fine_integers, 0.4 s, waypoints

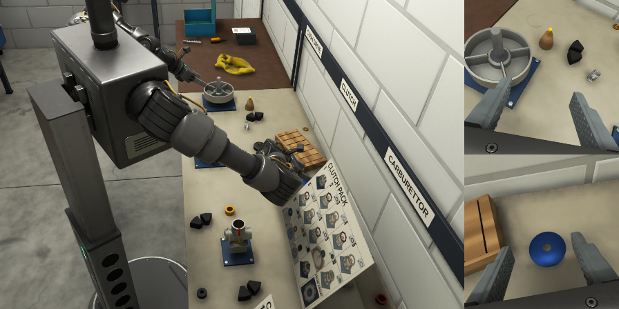R 637 -267 63, 70 -31 -64, -40 -92 0, 65. L 555 337 208, 75 -17 -64, -22 -98 0, 66. Base. Camera -280 -963 1105, 47 59 -65, 80 -60 3
63670,-26687,6288,26440,-5469,12325,6464,55522,33701,20823,27515,-3017,12804,6610,0,0,0

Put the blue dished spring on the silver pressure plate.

65788,-27748,1402,26473,-5450,12319,6463,55507,33681,20820,27513,-3023,12801,6610,7,0,4
